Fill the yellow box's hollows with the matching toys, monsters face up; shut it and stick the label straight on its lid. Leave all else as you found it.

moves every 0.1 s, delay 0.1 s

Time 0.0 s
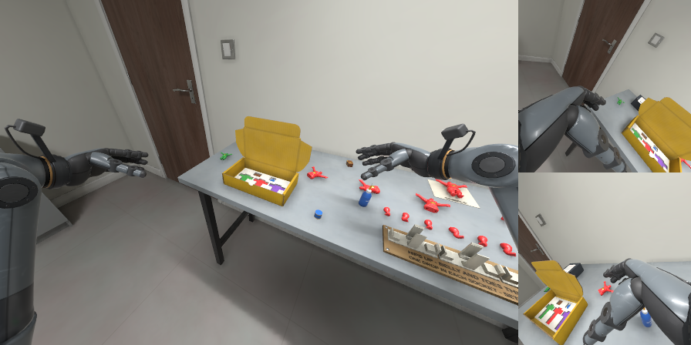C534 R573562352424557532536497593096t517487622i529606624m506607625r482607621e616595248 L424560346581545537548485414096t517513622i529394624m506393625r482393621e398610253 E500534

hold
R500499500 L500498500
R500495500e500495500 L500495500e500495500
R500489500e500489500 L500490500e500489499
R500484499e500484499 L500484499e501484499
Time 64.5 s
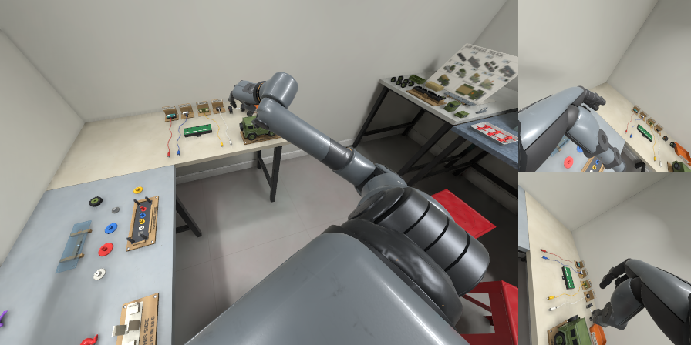C550 R486581394490583555421460546025t517517624i526575625m506544574r487540566e579592316 L370554282544546577589485458096t517513622i529394623m506393625r482393621e402604192 E465550

hold
hold
B500500500 E503500
E518500
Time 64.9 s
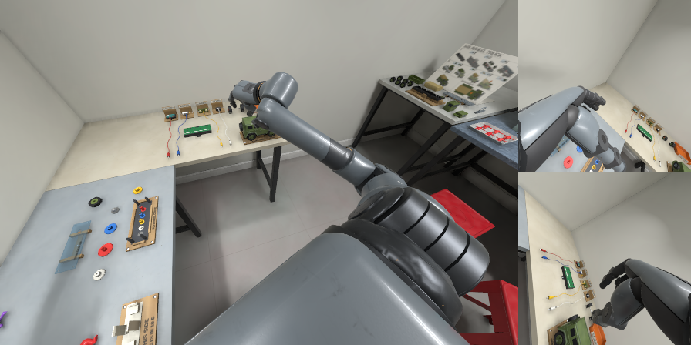C550 R486581394490583556421460546025t517517624i526575625m506544574r487540566e579592316 L370554282544545577589485458096t517513622i529394623m506393625r482393621e402604192 E465550

E547500
E581500
E611500
E632500
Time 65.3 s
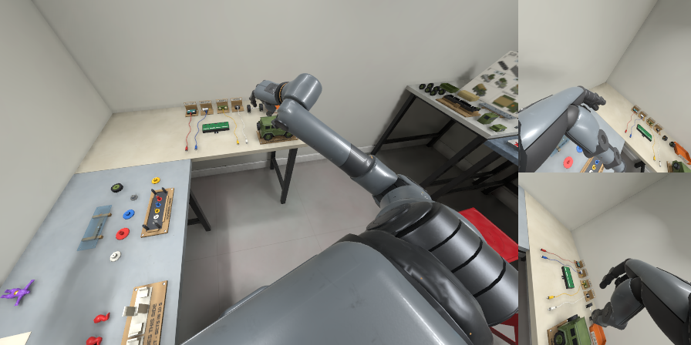C550 R512581394499583556429460558025t517517624i526575625m506544574r487540566e591592302 L380554303556545569582485444096t517513622i529394623m506393625r482393621e397604208 E474550

E641500
E636500
E617500
E587500
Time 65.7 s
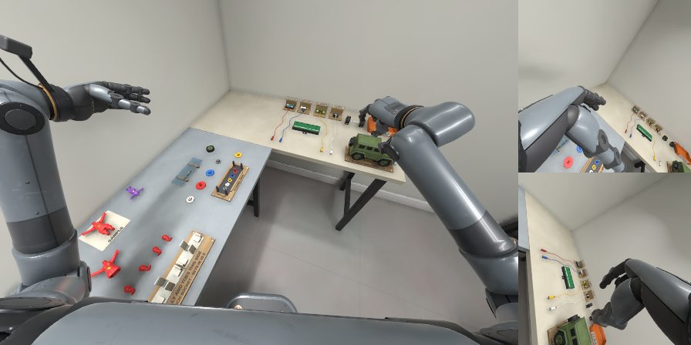C550 R600581361530583548472460587025t517517624i526575625m506544574r487540566e615592241 L439554357585545528538485409096t517513622i529394623m506393625r482393621e401604268 E507550

E551500
hold
hold
hold
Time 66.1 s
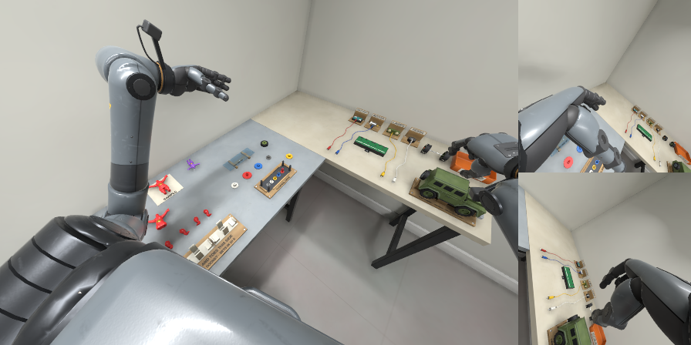C550 R633581326543583537499460592025t517517624i526575625m506544574r487540566e613592206 L478554369589545502509485402096t517513622i529394623m506393625r482393621e417604295 E524550

hold
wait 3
Lm500508500r500502501
Lm500530495r502525501
Lm500553475r505554485
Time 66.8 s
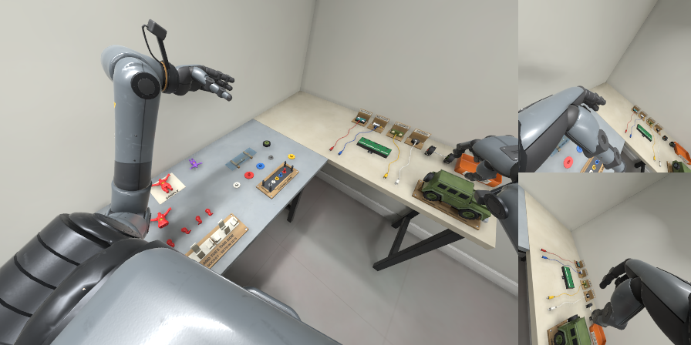C550 R634581325543583536500460592025t517517624i526575625m506544574r487540566e613592205 L479554369589545501508485401096t517513622i529394623m506398625r482395622e417604296 E525550

Li500501500m500552455r504559459
Lm500531458r502539447
Lm500510475
hold
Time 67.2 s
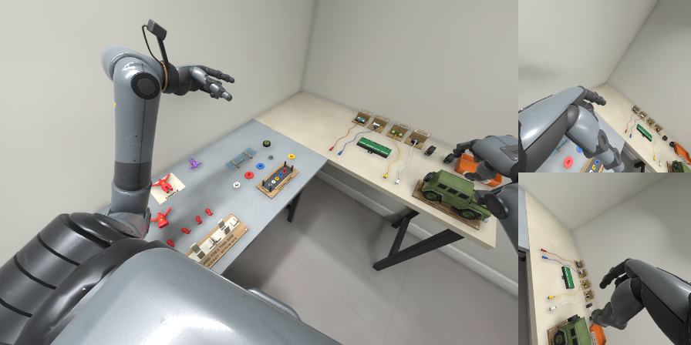C550 R634581325543583536500460592025t517517624i526575625m506544574r487540566e613592205 L479554369589545501508485401071t517513622i529395624m506456580r487459576e417604296 E525550

Lm500500497r500500495
L498502501500501501500t500497501i499508501m500500499
L492510504502503505500t500492502i499514502
L484520508504505509500t500488502i499516498
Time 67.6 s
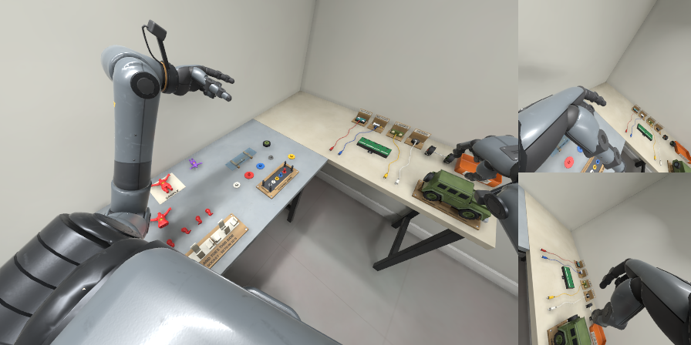C550 R634581325543583536500460592025t517517624i526575625m506544574r487540566e613592205 L479555370588547500507486401067t517512622i528400624m506456575r487460567e417604296 E525550

L475530513506507514500t500489501i499513493
L469538516508509518500t500490497i499511486
L466542517508511519500t500490492i499510487
L465543517508511520500t500489487i499509492
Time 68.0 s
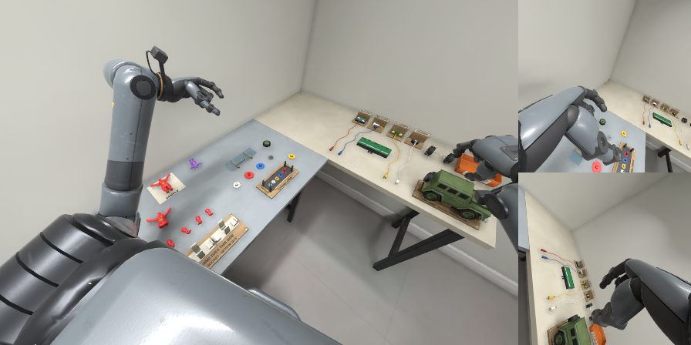C550 R634581325543583536500460592025t517517624i526575625m506544574r487540566e613592205 L467570375576565495497496400042t517497623i527419614m506456575r487460567e412603292 E525550

L466542516509511520500t500489486i500504497
L466543516509511521500t500490491i500503499
L466544516509511521500t500498502i500505499m500500499
L466544517509511520500t500493502i499511496m500500497r500500497
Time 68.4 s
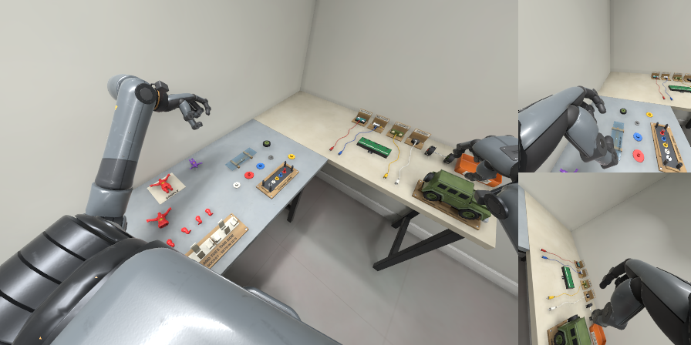C550 R634581325543583536500460592025t517517624i526575625m506544574r487540566e613592205 L452589383552585494480506402026t517483608i526426609m506456575r487460567e407601289 E525550

L467544516508511520500t500496498i500502499m500500499r500500499
L467543516509510521500t501489493i500505498m500500498r500500498
L467544515509511521500t501487493i499507498m500500497r500500497
L467544515509511520500t500504500i501495502m500500502r500500502
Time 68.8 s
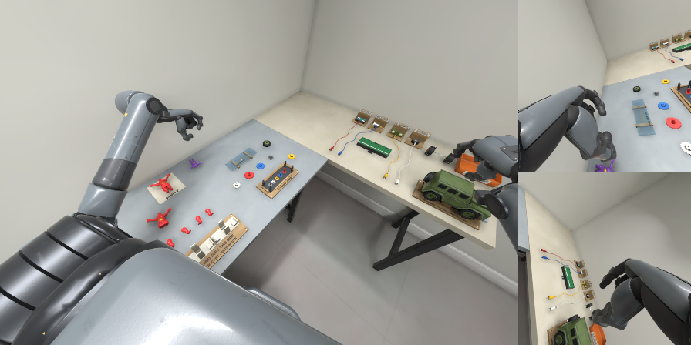C550 R634581325543583536500460592025t517517624i526575625m506544574r487540566e613592205 L436609390524597499462509408014t518475607i526433607m506456573r487460565e403598287 E525550

L466545515509511520500
L467545515509511520500r500500503
L471545513508509518500
L477543510506507514500t500501500
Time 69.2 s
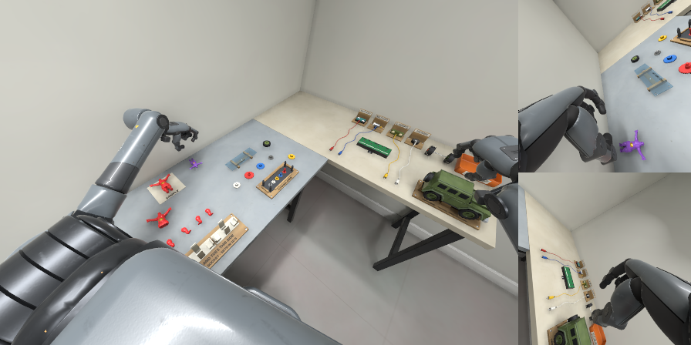C550 R634581325543583536500460592025t517517624i526575625m506544574r487540566e613592205 L421628397497599510444507417022t517481608i526427609m506456575r487460567e401597286 E525550

L486538506504505509500
L495530503502502504500
L499517500
hold
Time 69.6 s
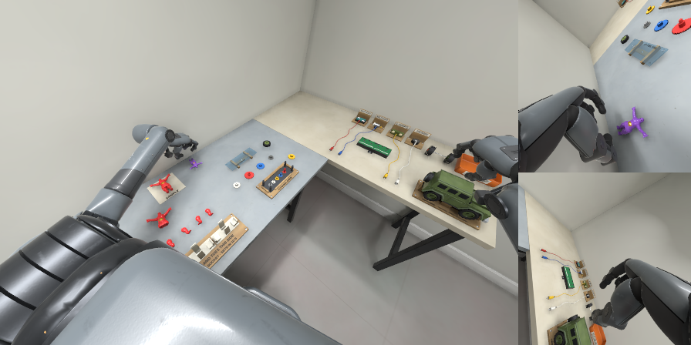C550 R634581325543583536500460592025t517517624i526575625m506544574r487540566e613592205 L415643400487598515439504421023t517481608i526427609m506456575r487460567e403598286 E525550

hold
hold
hold
L503511502500501501500
L506521504500502501500
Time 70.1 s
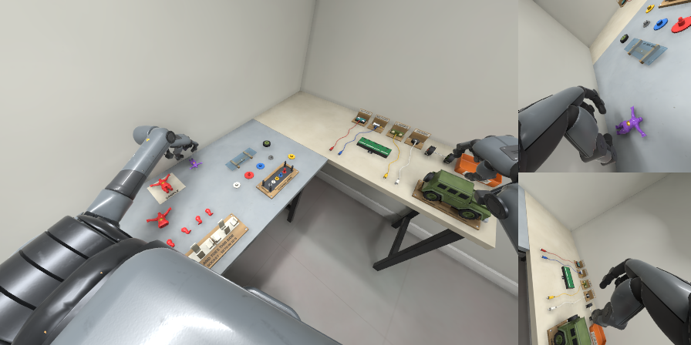C550 R634581325543583536500460592025t517517624i526575625m506544574r487540566e613592205 L415643400487598516439504421023t517481608i526427609m506456575r487460567e403599286 E525550

L506525504500502500500
L505524503
L503522501
L501517500
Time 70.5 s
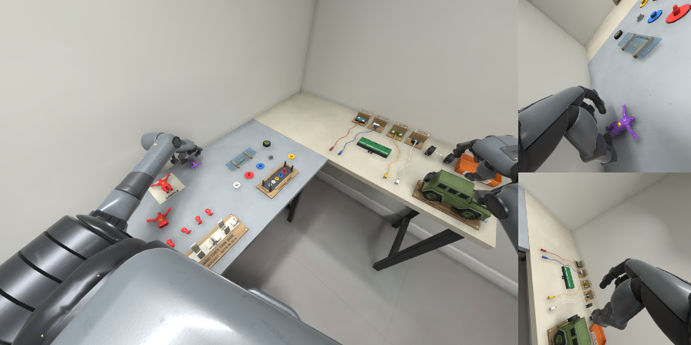C550 R634581325543583536500460592025t517517624i526575625m506544574r487540566e613592205 L418653401487598516437504422023t517481608i526427609m506456575r487460567e406601288 E525550

L499513499
L500510499
hold
L500501500
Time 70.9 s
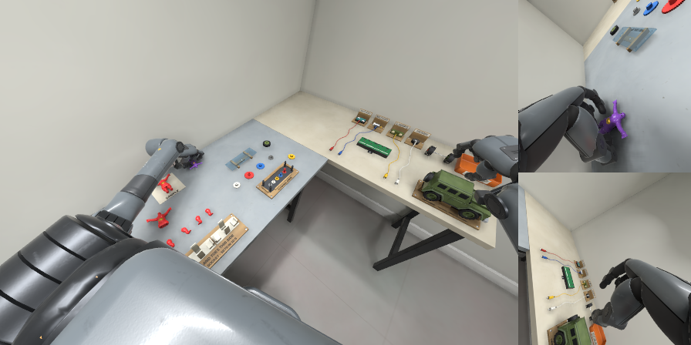C550 R634581325543583536500460592025t517517624i526575625m506544574r487540566e613592205 L418660401487598516437504422023t517481608i526427609m506456575r487460567e408602288 E525550

hold
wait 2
L500501500t500495500i500505500
hold
L500502500i500505500
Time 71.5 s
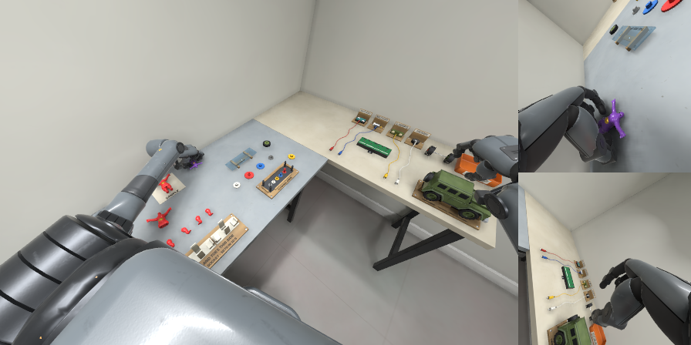C550 R634581325543583536500460592025t517517624i526575625m506544574r487540566e613592205 L418660401487598516437504422020t517479608i526429609m506456575r487460567e408602288 E525550

Lt500498500i500505500
Lt500498500i500505500
Li500505500
Lt500497500i500505500
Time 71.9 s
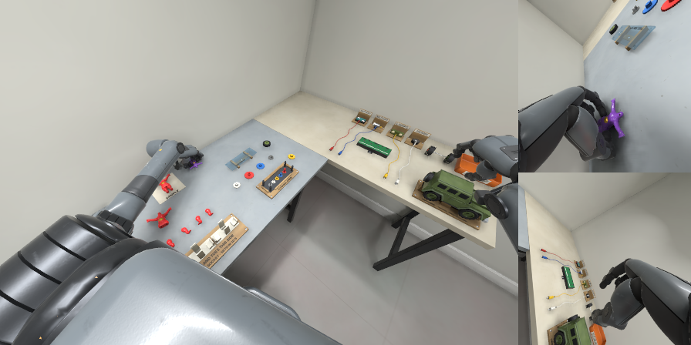C550 R634581325543583536500460592025t517517624i526575625m506544574r487540566e613592205 L418661401487598516437504422013t517476608i526435609m506456575r487460567e409603289 E525550

L500501500t500500499i500501499
Lt500497498i500503498m500500497r500500498
Lr500500497
Lt501495499i500505499m500500497
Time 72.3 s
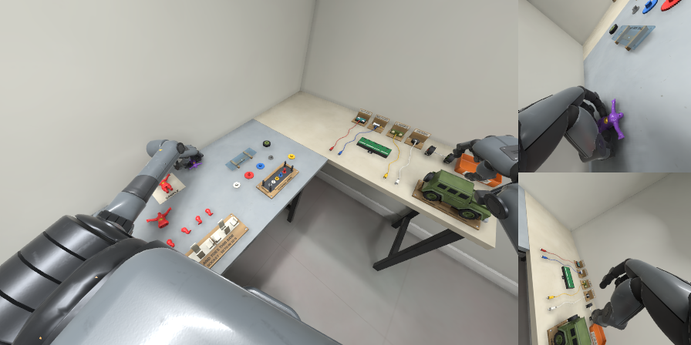C550 R634581325543583536500460592025t517517624i526575625m506544574r487540566e613592205 L418661401487598516437504422012t517475607i525437609m506456573r487460566e409603289 E525550

L500499500m500500497r500500497
L500496500i500505498m500500497r500500497
L500490500m500500497r500500497
L500480500
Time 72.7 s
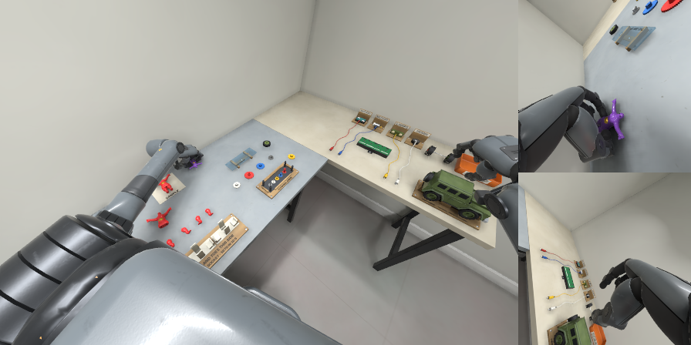C550 R634581325543583536500460592025t517517624i526575625m506544574r487540566e613592205 L418660401487598516437504422011t517474608i525437609m506456570r487460562e408602288 E525550

L500472500m500500497r500500497
L500469500
L500471500
L500483500m500500497r500499498
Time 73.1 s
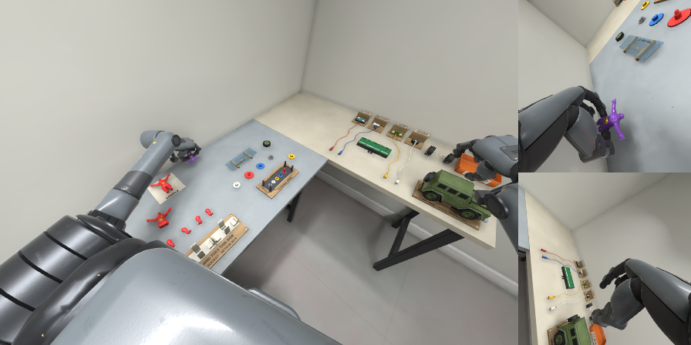C550 R634581325543583536500460592025t517517624i526575625m506544574r487540566e613592205 L418648401487598516437504422010t517473608i525437609m506456567r487460559e405600288 E525550

L500494500
hold
L500500500m500499499r500499499
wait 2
L511490499502501499500
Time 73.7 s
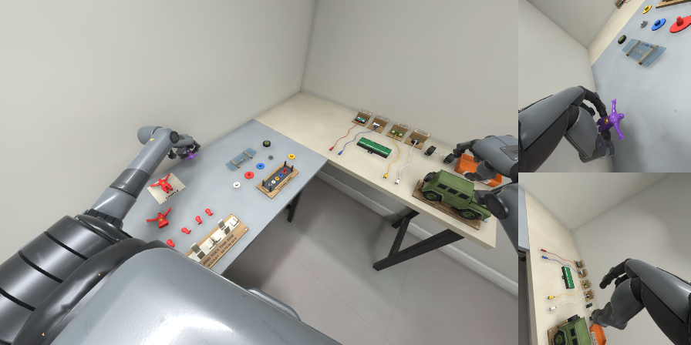C550 R634581325543583536500460592025t517517624i526575625m506544574r487540566e613592205 L418645401487598516437504422011t517473608i525437609m506455564r487458557e404599288 E525550

L523479497504502499500
L534468496506503499500
L541462495508503498500
L544459494508503498500
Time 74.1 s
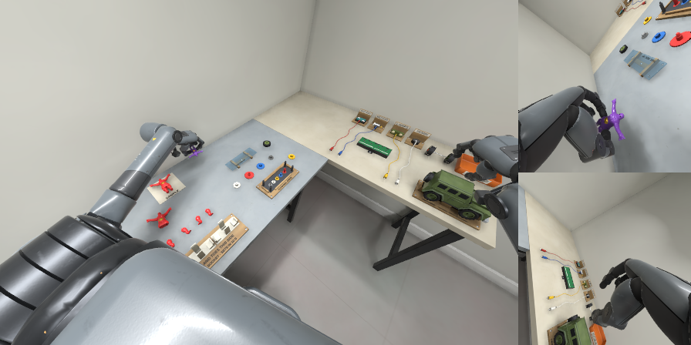C550 R634581325543583536500460592025t517517624i526575625m506544574r487540566e613592205 L427637400488597522435509424011t517473608i525437609m506455564r487458556e404600285 E525550

L545459494508503498500
L546458495508503498500e509507503
L545459495508503498500
L545459495508503498500
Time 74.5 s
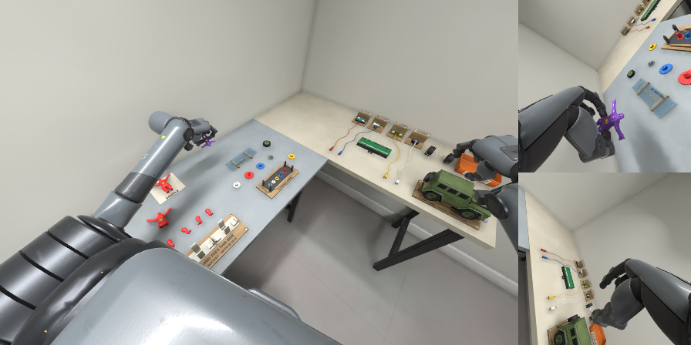C550 R634581325543583536500460592025t517517624i526575625m506544574r487540566e613592205 L446619398492594534433520429011t517473608i525437609m506455564r487458556e406602285 E525550

L545459495508503498500
L545460495508503498500
L545459495508503498500
L544460495508503498500
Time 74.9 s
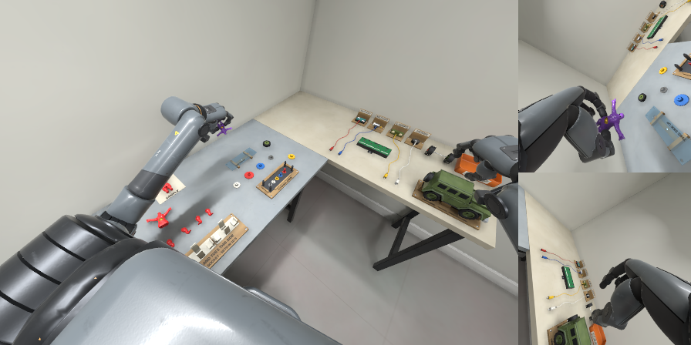C550 R634581325543583536500460592025t517517624i526575625m506544574r487540566e613592205 L466601396496589545431530435011t517473608i525437609m506455564r487458556e411603290 E525550

L542461495508503498500
L535468495506502498500
L526476497504502498500
L514487498
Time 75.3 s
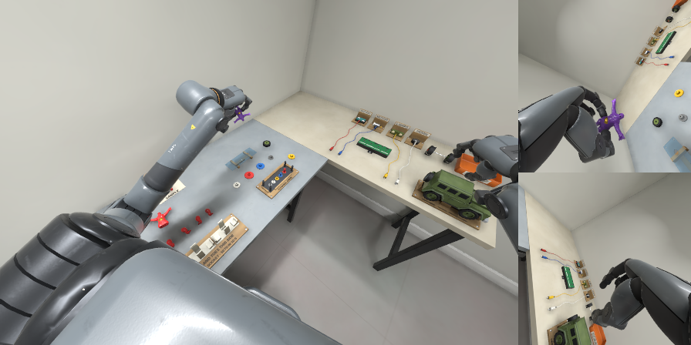C550 R634581325543583536500460592025t517517624i526575625m506544574r487540566e613592205 L483585394500584555429539441011t517473608i525437609m506455564r487458556e417603298 E525550

hold
L500500500501500500500
hold
L500501500
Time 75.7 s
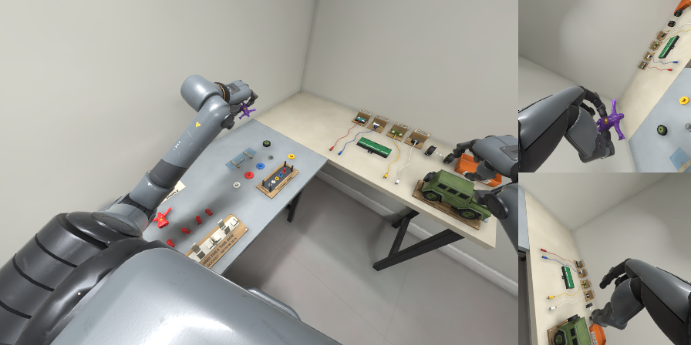C550 R634581325543583536500460592025t517517624i526575625m506544574r487540566e613592205 L487581394501582557429541442011t517473608i525437609m506455564r487458556e419602300 E525550

hold
hold
hold
B498500500
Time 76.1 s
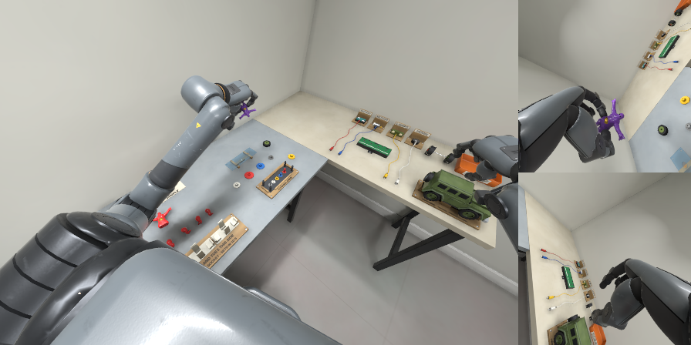C550 R634581325543583536500460592025t517517624i526575625m506544574r487540566e613592205 L487581394501582557429541443011t517473608i525437609m506455564r487458556e419602300 E525550

B492500500
B482500499
B472500498
B463500497
